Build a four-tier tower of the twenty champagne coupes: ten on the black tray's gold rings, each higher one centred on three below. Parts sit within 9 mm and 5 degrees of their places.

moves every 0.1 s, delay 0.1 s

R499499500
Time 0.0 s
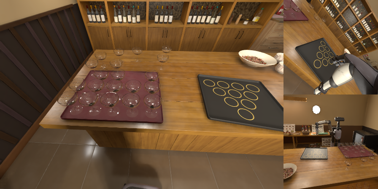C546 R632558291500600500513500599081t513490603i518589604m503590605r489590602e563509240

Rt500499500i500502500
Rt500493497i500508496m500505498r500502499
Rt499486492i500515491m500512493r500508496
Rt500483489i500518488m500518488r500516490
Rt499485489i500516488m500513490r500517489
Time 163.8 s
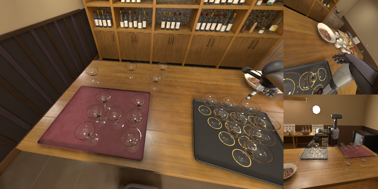C546 R644599341500600500596500529081t513481599i518597600m504598600r489598598e600556261

R497499502 B510521562
B511524570
B512527576
B513527578
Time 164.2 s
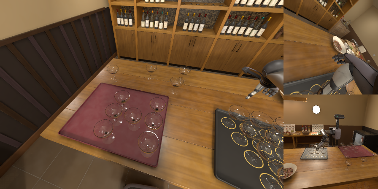C546 R644598340500600500596500529081t513481599i518597600m504598600r489598598e600556260

B513526576
B512524571
B510522563
B508518552
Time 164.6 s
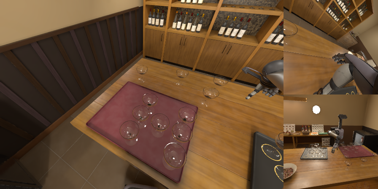C546 R644599340500600500596500529081t513481599i518597600m504598600r489598598e601556259

B506513538
B504508523
B503503511
B504502512
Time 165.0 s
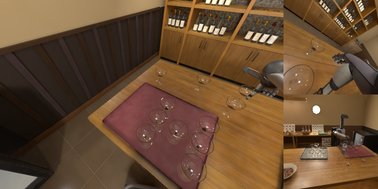C546 R645598340500600500596500529081t513481599i518597600m504598600r489598598e601556260

B508504523
B513508539
B517511553
B520514565
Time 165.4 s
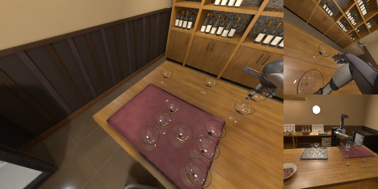C546 R644598341500600500596500529081t513481599i518597600m504598600r489598598e598556264

B523516572
B524517577
B524516578
B523516575
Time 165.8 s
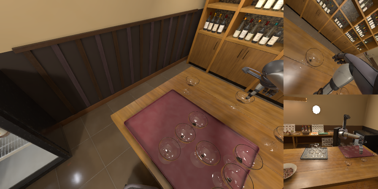C546 R644599340500600500596500529081t513481599i518597600m504598600r489598598e598556264

B522515569
B519513560
B515510549
B511507535
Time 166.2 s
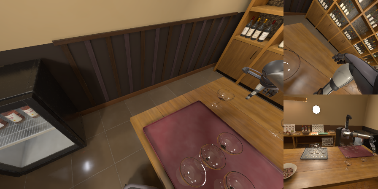C546 R644599340500600500596500529081t513481599i518597600m504598600r489598598e601556259

B506504519
hold
hold
hold
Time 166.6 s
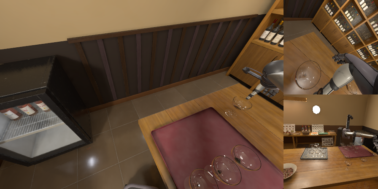C546 R644599340500600500596500529081t513481599i518597600m504598600r489598598e601556259

hold
hold
hold
hold
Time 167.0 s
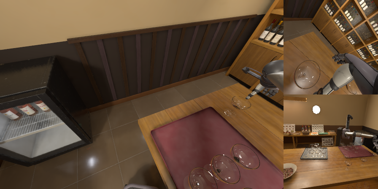C546 R644598340500600500596500529081t513481599i518597600m504598600r489598598e600556260

hold
R503498495
R509498489
R519496478500501500500
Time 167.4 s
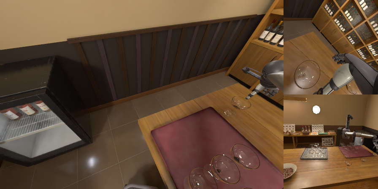C546 R644598340500600500596500529081t513481599i518597600m504598600r489598598e601556260

R528496468500502500500
R537497460500503500500
R542501454500504500500
R544505452500504500500
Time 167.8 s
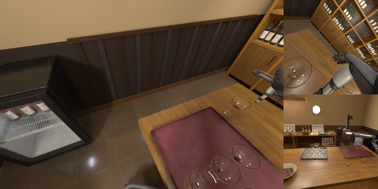C546 R652598332500600500596500527081t513481599i518597600m504598600r489598598e604556254

R545507451500504500500
R545509451500504500500
R546510450500504500500
R546510450500504499500
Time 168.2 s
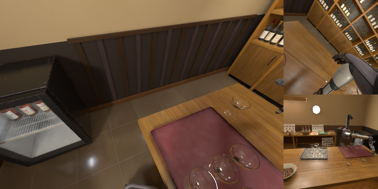C546 R666600317500600500597500523081t513481599i518597600m504598600r489598598e608560245

R545512451500504499500
R543515453500504499500
R539517457500504500500
R532516465
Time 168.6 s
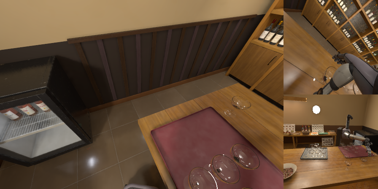C546 R683604300500600500598500518081t513481599i518597600m504598600r489598598e610564238

R523512474500502500500
R513507484
R506503492500501499500
hold
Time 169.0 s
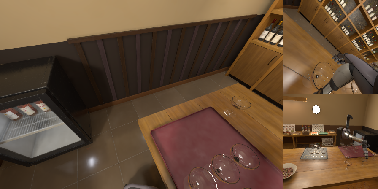C546 R690608292499600500599500516081t513481599i518597600m504598600r489598598e610566239

R499499499
hold
hold
hold
hold
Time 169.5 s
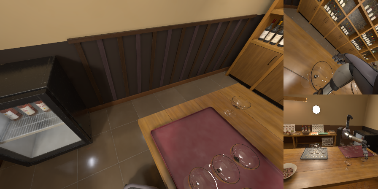C546 R691609292500600500599500516081t513481599i518597600m504598600r489598598e610566238

hold
R498500500
hold
hold
R498499500
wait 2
R499502500
R500506500
R500514500
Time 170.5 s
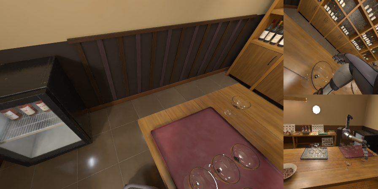C546 R691609292500600500599500516081t513481599i518597600m504598600r489598598e610566239

R499520500
R499521500
R499517500
R498510500
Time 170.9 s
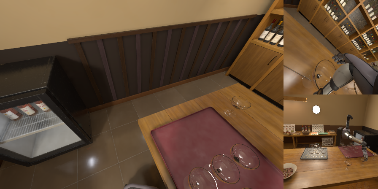C546 R691614292500600500599500516081t513481599i518597600m504598600r489598598e610567239

hold
R498501499
hold
hold
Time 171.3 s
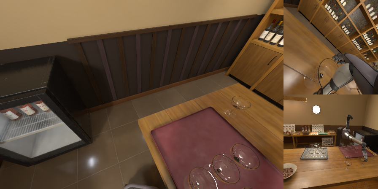C546 R691617292500600500599500516081t513481599i518597600m504598600r489598598e610568239

hold
Rt502500500i500498501m500498501r500498502
Rt501505502i501495502m499495501r500495502
Rt499509504r499495502
Rt496505502i501495502m499495501r499495502
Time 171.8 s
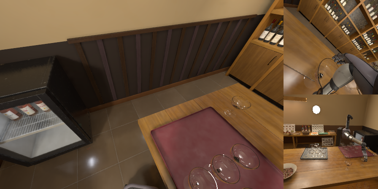C546 R691617292500600500599500516081t514482599i518595600m504596601r489596599e610568239

Rt496510504i500495502m500495501r500495502
Rt496510503i500495502m500495501r500495502
Rt498510503i499495502m500495501r500495501
Rt497512502i499495501m500495501r500495501
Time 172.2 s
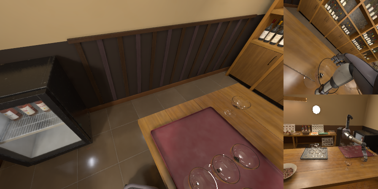C546 R691617292500600500599500516081t510491603i519589603m503590602r489590602e610568239

Rt497513502r500495501
Rr501495501
Rt499512502m501495500
Rt500512502
Rr501495501
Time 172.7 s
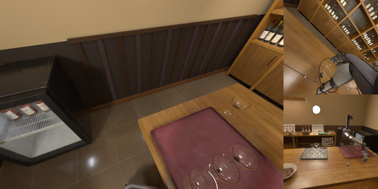C546 R691617292500600500599500516081t508493604i518588603m503589602r488587602e610568239

Rt501512502
R498496500
R498490500
R497479500
R494465498
R488453496e502496485
